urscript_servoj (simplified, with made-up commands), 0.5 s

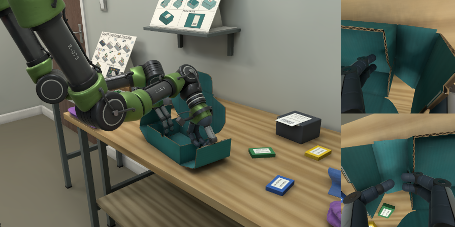R joints -18 18 78 -43 -104 -79, 566 -152 56, 6 -5 -100, 0 100 -5, 13, tips 0 -16 129, 12 14 130, -12 14 130. L joints -19 13 85 -35 -98 -73, 563 116 45, 19 -12 -97, 2 99 -11, 98, tips 0 60 146, 12 -55 148, -12 -55 147. Torso joints 676. Base. Camera -69 -1004 575, 48 80 -35, 85 -53 -4
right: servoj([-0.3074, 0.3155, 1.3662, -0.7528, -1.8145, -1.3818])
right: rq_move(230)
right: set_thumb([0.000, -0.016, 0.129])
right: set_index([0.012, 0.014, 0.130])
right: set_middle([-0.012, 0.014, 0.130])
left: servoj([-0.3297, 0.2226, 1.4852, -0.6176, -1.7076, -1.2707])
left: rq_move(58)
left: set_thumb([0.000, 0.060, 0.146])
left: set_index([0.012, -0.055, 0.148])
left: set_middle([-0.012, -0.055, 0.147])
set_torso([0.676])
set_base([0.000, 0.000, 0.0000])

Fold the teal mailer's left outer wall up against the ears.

right: servoj([-0.3120, 0.3261, 1.3166, -0.7621, -1.8047, -1.3623])
right: rq_move(218)
right: set_thumb([0.000, -0.015, 0.130])
right: set_index([0.012, 0.017, 0.132])
right: set_middle([-0.012, 0.023, 0.136])
left: servoj([-0.3265, 0.1874, 1.6229, -0.4980, -1.7098, -1.2841])
left: rq_move(61)
left: set_thumb([0.000, 0.057, 0.145])
left: set_index([0.012, -0.056, 0.146])
left: set_middle([-0.012, -0.056, 0.146])
set_torso([0.675])
set_base([0.000, 0.000, -0.0004])
